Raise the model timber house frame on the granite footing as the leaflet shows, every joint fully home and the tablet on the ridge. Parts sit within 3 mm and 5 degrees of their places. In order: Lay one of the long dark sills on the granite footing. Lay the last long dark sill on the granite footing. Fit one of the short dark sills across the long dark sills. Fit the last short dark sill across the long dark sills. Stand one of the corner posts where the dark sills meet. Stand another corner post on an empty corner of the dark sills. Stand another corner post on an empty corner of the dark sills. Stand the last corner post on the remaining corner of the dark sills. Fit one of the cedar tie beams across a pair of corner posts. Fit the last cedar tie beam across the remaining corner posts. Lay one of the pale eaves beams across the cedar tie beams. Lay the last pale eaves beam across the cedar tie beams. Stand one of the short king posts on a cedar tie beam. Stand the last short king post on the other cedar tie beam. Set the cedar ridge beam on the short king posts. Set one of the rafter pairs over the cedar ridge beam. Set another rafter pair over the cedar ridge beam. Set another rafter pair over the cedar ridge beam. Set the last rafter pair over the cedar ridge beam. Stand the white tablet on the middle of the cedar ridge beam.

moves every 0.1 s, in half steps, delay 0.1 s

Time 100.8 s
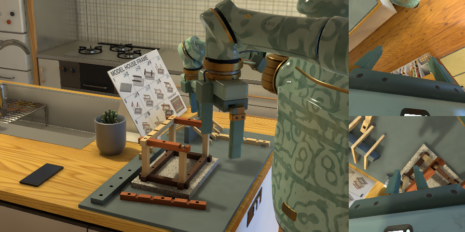C520 R520634635511599506543500410031e585584649 L519584456500600500535500406110e574533410

R576550563500548494500e573520479
R576550563502548494500e566522476
R576552563501546496500e560524474
R576550563499546496500e551522475
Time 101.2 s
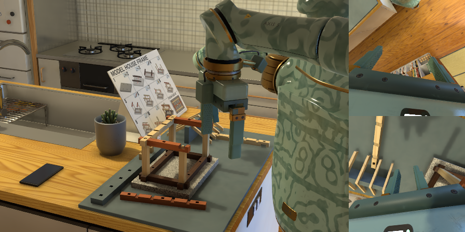C520 R536644649516599501510500401031e600589645 L519585456500600500535500406110e574533410

R572548561499546496500e540524476 Le498500499
R570550561499544496500
R566552555499542496500e521500488
R551552543499532496500e509484499
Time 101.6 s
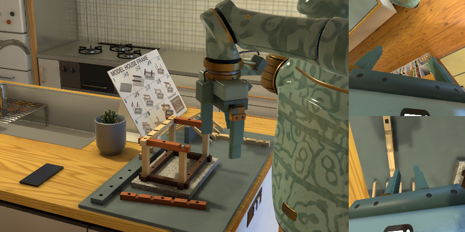C520 R551655662518598495477499403031e610594640 L519585456500600500535500406110e574533410

R527550524501518498500e499490504
R509536510e497496503
R501518503e497500501
R500502500
